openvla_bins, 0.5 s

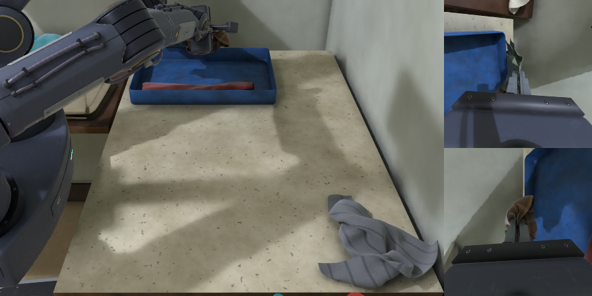R -36 -307 1235, 17 -13 98, 6 99 12, 6. L -163 -340 1288, 11 4 99, 6 -100 4, 4. Base. Camera 611, 0 -81 -59

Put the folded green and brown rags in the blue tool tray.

136 142 122 109 123 127 11 128 148 115 123 130 130 10 128 128 128
